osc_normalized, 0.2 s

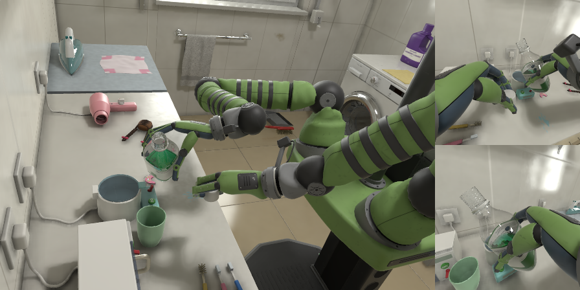R 654 -53 158, 60 21 -77, 68 -66 34, 82, tips 15 -4 146, 23 92 145, 6 92 145. L 558 70 165, 15 -59 -79, -98 0 -18, 34, tips 15 -21 149, 22 -70 144, 6 -70 143. Camera 822 614 704, -35 -75 -56, -94 32 15

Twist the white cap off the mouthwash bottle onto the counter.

[-0.019, -0.049, -0.061, -0.147, 0.047, 0.000, -0.13, 0.000, 0.000, 0.000, 0.000, 0.000, 0.000, 0.000, 0.000, 0.000, 0.003, 0.000, -0.309, 0.014, 0.010, -0.113, 0.69, 0.008, 0.005, -0.001, 0.003, 0.002, -0.006, -0.001, -0.013, 0.007]
